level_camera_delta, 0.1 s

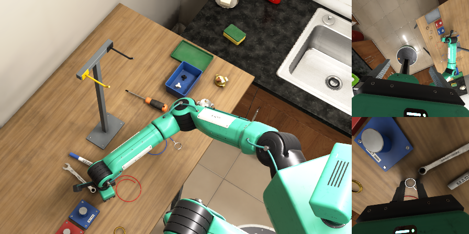R -160 1769 608, 0 100 0, -50 0 87, 30. L 77 1042 232, 0 100 0, -33 0 94, 110. Camera 1781, 6 88 47, 100 -6 0

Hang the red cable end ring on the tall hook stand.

R500498501500500500486 L500500500500500500500
